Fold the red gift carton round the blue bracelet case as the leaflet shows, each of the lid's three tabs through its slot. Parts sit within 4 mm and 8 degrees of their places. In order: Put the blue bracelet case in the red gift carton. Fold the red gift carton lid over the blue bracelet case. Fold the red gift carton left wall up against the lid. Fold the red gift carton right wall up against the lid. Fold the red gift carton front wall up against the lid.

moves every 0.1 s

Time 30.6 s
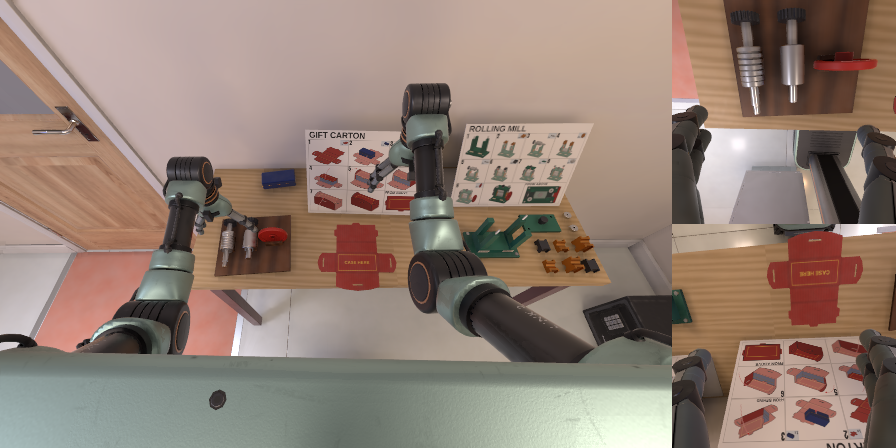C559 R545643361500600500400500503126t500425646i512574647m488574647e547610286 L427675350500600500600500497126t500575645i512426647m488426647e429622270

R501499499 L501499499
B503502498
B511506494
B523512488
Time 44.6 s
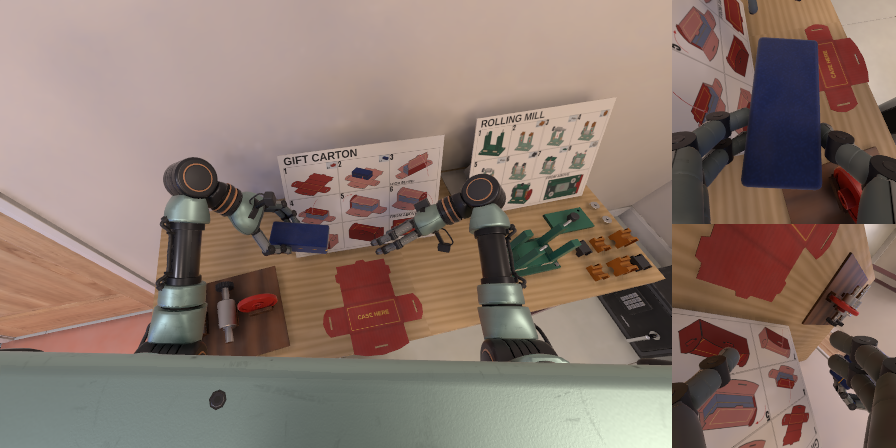C559 R534655329425565493455441433079t500451645i512548647m488548647e576627255 L477643326562579495492500400052t500535645i512465646m488465646e437628256

L500499499
hold
hold
B497494504
B491484511
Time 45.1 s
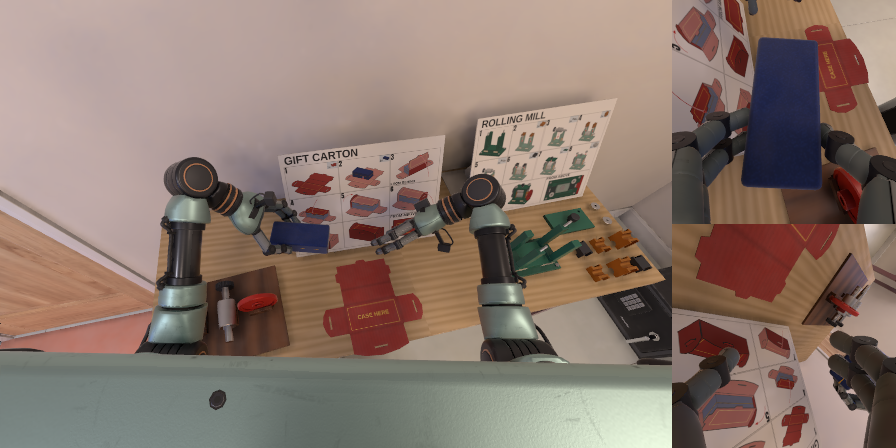C559 R535655329425566493455441433079t500451645i512548647m488548647e576627254 L478643326562578495492499400052t500535645i512465646m488465646e437628256

B484472518
B479462524
L504497496501500501500 B474453531
B472447535
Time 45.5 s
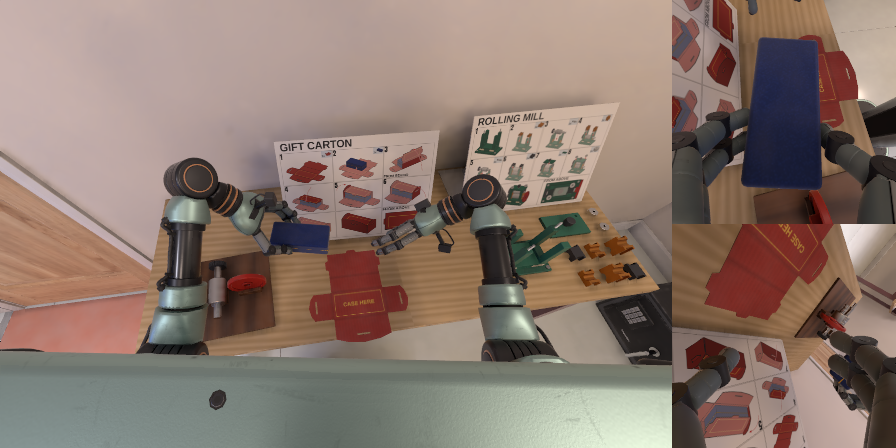C559 R535654329425566493455441433079t500451645i512548647m488548647e574627255 L477642326561579495492500400052t500535645i512465646m488465646e435628259

B470443537
B470444536
B470446536
B473451533
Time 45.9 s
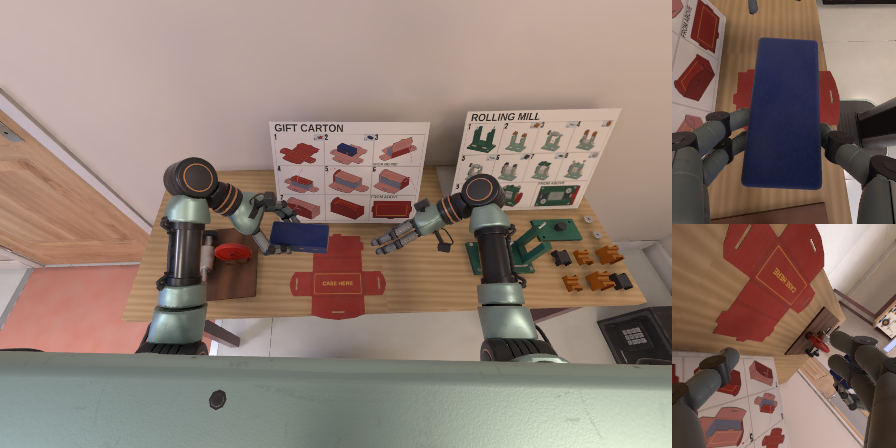C559 R534655330425565493455441433079t500451645i512548647m488548647e573627256 L477642326561579495492500400052t500535645i512465646m488465646e434628259

B477458528
B481465523
B488478515
R497499501 B494489508
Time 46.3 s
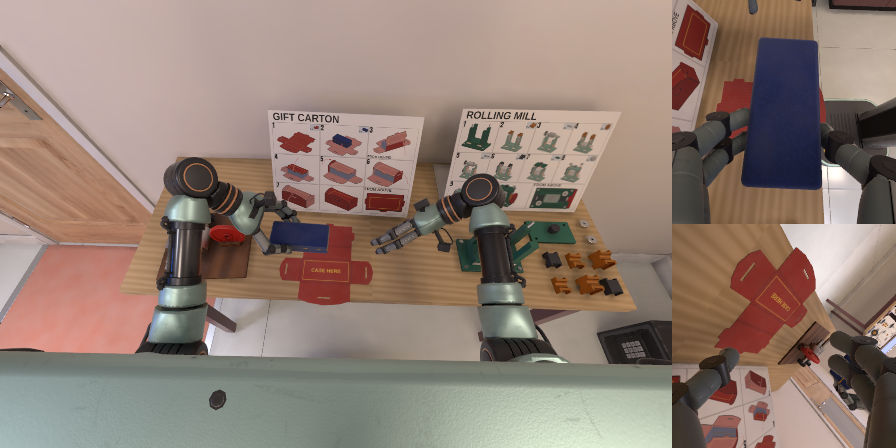C559 R534655330424565493455441433079t500451645i512548647m488548647e574627256 L476642327561579495492500400052t500535645i512465646m488465646e435628257

hold
hold
hold
hold
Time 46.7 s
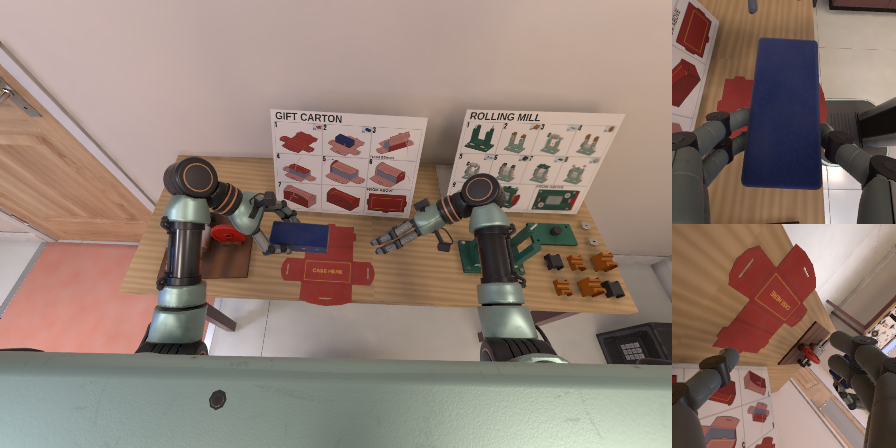C559 R535654329425566493455441433079t500451645i512548647m488548647e576627254 L477643326561579495492500400052t500535645i512465646m488465646e438628256

hold
hold
L500499499
hold
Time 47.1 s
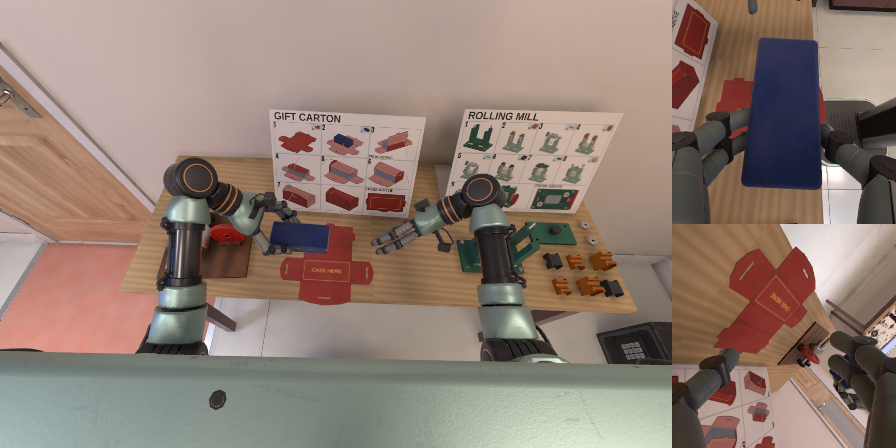C559 R534654329425565493455441433079t500451645i512548647m488548647e575627255 L477643326561579495492500400052t500535645i512465646m488465646e437628256

hold
hold
R497502502 L502504498
R492506507 L504510498
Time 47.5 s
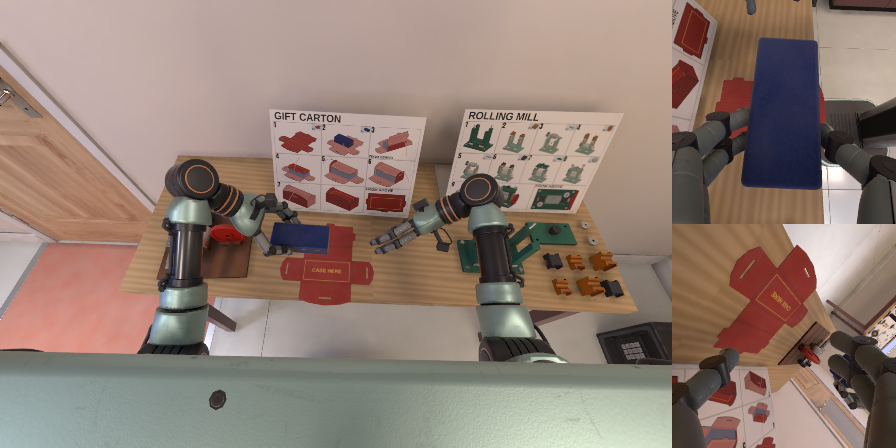C559 R533655330425565493455441433079t500451645i512548647m488548647e575627255 L478644326561579495492500400052t500535645i512465646m488465646e437628256

R484511515 L508520498
R477516522 L511529498
R471521528 L514537497
R469523530 L515540497
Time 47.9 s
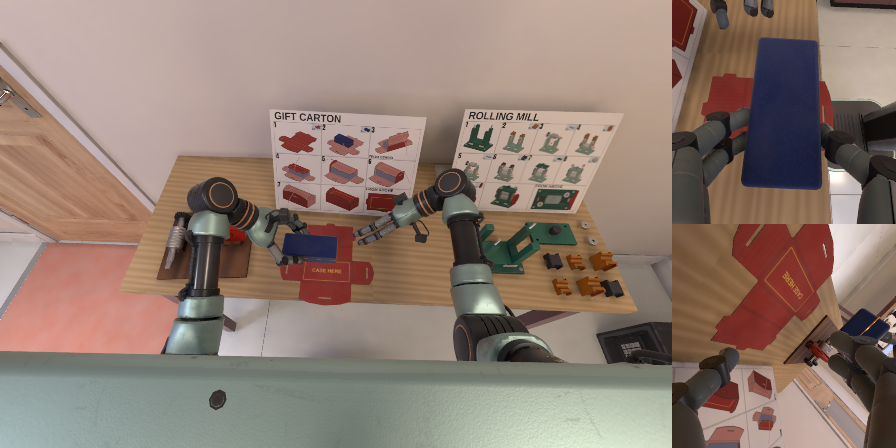C559 R523663341424565492456441433079t500451645i512548647m488548647e566625264 L483657325561579495492500400052t500535645i512465646m488465646e443629251

R470523530500499499500 L516542497
R471524528 L516542497500499500500
R477523523 L514539497
R482523517 L512536497
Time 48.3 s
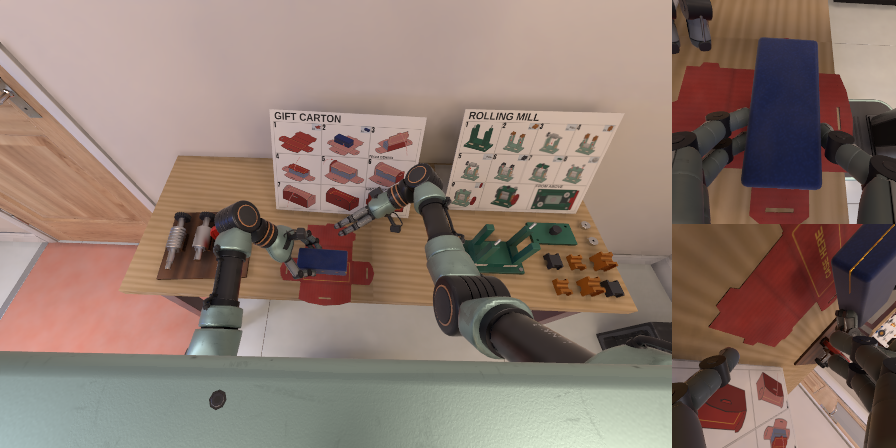C559 R513673351425565491456440433079t500451645i512548647m488548647e558617278 L489674324562579495493499400052t500535645i512465646m488465646e450630247

R491519508 L507527498
R497516502 L504521498
R500512500 L502514499
R500507500 L501510499
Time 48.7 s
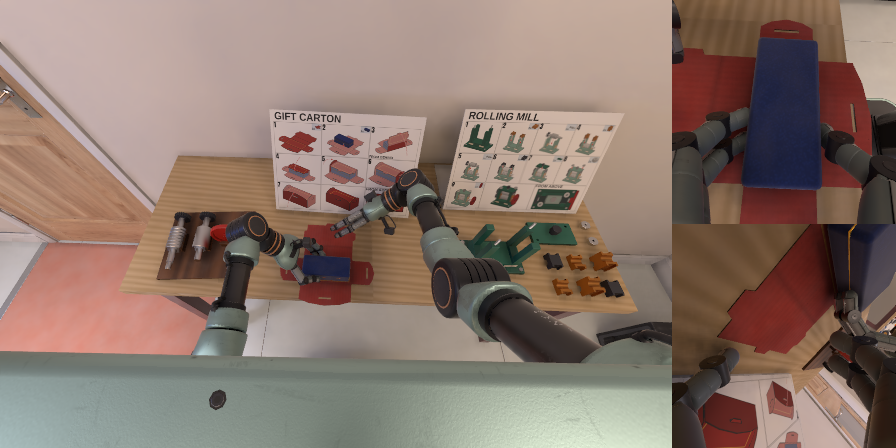C559 R510680354425566491456441433079t500451645i512548647m488548647e557613284 L491684324562579495493500400052t500535645i512465646m488465646e451630247

R500504499 L500507500
L499505499
R500502498 L499505499
Rt500498500
hold
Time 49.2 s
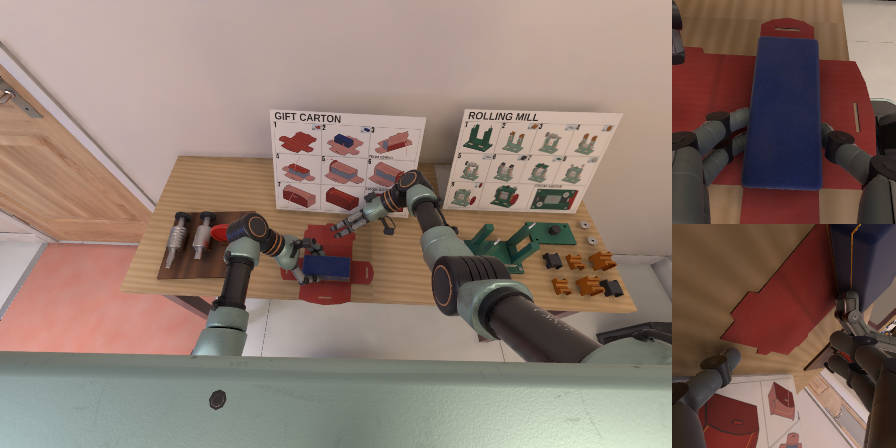C559 R510681355425566492456442432078t500453645i512548647m488548647e557612286 L491685325562578495493500400052t500535645i512466646m488466646e451630249

Rt500497500
hold
Rt500496500
hold
R500501495t500495501
R499500491
R500500489
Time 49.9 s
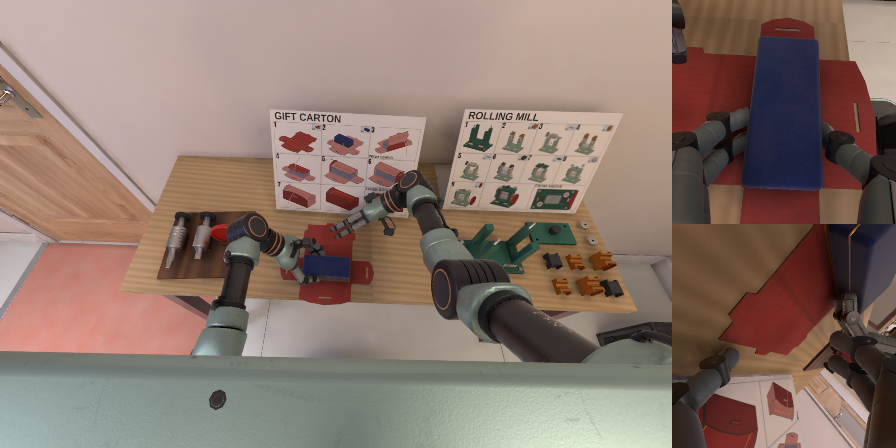C559 R510681354425566493456442432080t500451646i512548647m488548647e557614284 L491685325562578495493500400052t500535645i512466646m488466646e451630249

R500500489t500497500
R500498493
R499495496
R500489496
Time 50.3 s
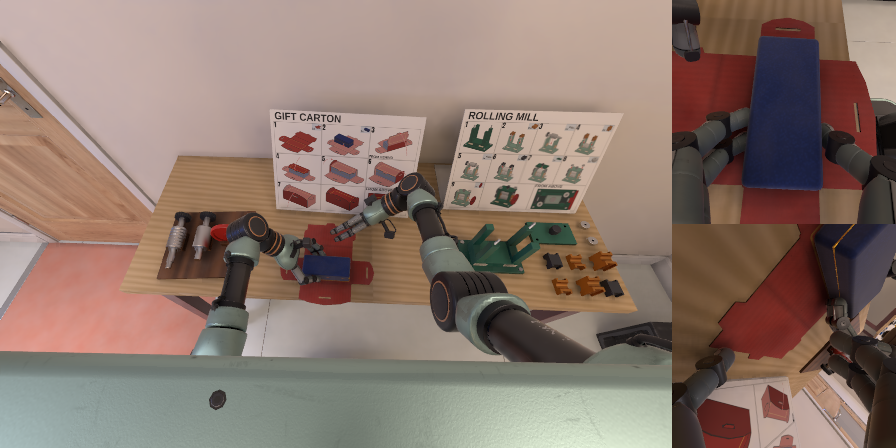C559 R510680351425566492456442432084t500447646i512548647m488548647e557616280 L491685325562578495493500400052t500535645i512466646m488466646e451630249

R500484495t500502500
R500480492499499501500t500504500
R500479488498498503500t500505500
R500479484497498504500t500507500 L499505498500499501500
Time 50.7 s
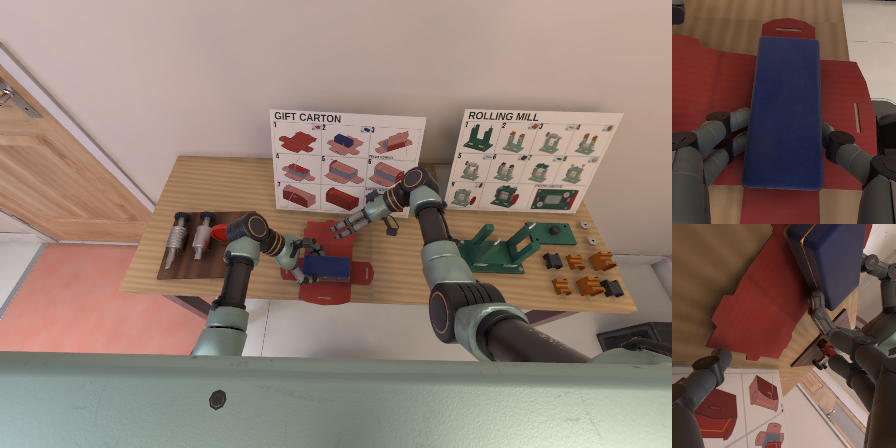C559 R510672349424565491457441431086t500444645i512548647m488548647e556619276 L491685324562578495492500400052t500535645i512466646m488466646e451630248

R500482480496498504500t500509500
R500486479495498504500t500511500
R500491481495497504500t500510500
R499497486t500509500
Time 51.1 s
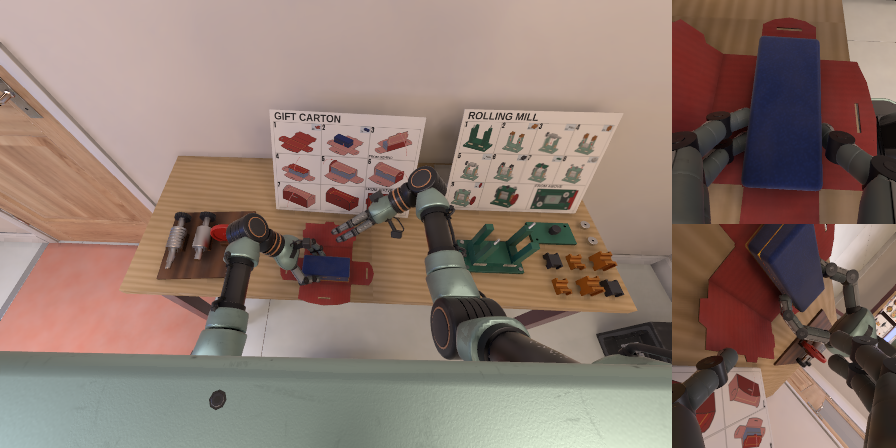C559 R511665342422561486462436433078t500452645i512548647m488548647e557622271 L491685325562578496493500400052t500535645i512466646m488466646e451630248

R500496496t500501500
R501491505t500497500
R501487513
R501498522t500497500
